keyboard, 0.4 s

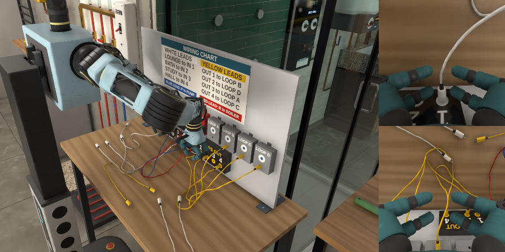R 25 680 975, 3 100 3, -62 -1 78, 25, tips 19 -20 109, 19 21 109, -19 20 109, -19 -20 109. L -139 818 1375, 1 100 1, -59 0 81, 25, tips 19 20 109, 19 -20 109, -19 -21 109, -19 21 109. Base. Camera 884, 0 49 87, 100 -1 0

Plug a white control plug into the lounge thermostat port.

L> a52 r48 w6 q7 l1
